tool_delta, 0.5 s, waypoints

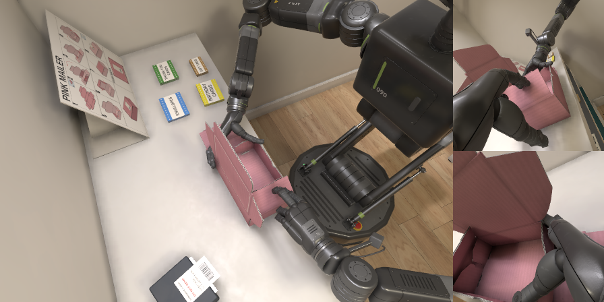R 3 729 403, 42 41 -81, -91 14 -40, 96, tips 17 -34 109, 21 126 110, 4 128 111, -13 128 107, -30 123 86. L 126 702 230, -31 81 50, 43 58 -69, 95, tips 15 7 124, 24 -100 126, 6 -105 125, -10 -40 66, -22 -39 60. Base. Camera 781, -4 86 50, 100 5 0

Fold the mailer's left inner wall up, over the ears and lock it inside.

R490505501497499497500t482511505i500497502m500499501r501499500l500500500 L501490505497500500485t500492500i500507500m500509501r500500500l500500500 B500500500
